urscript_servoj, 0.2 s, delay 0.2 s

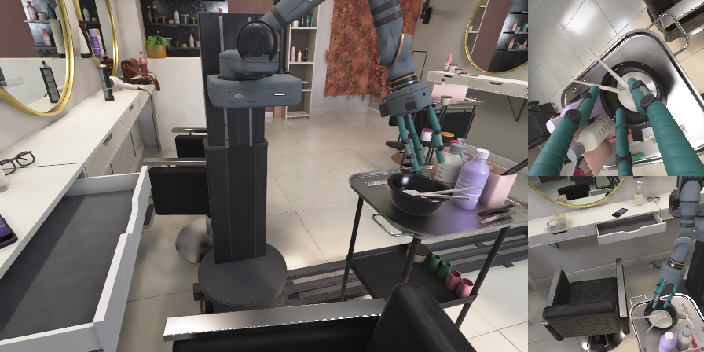R joints -9 -58 42 113 99 -19 149, 469 416 975, 40 24 -88, 14 -97 -20, 55. Torso joints 869. Camera 1013 -172 1261, -86 23 -45, 25 97 1
servoj([-0.1576, -1.0157, 0.7417, 1.9777, 1.7193, -0.3283, 2.6028])
rq_move(146)
set_torso([0.869])

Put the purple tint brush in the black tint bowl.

servoj([-0.3437, -0.7554, 0.4603, 2.1457, 2.0928, -0.3320, 2.1545])
rq_move(98)
set_torso([0.868])
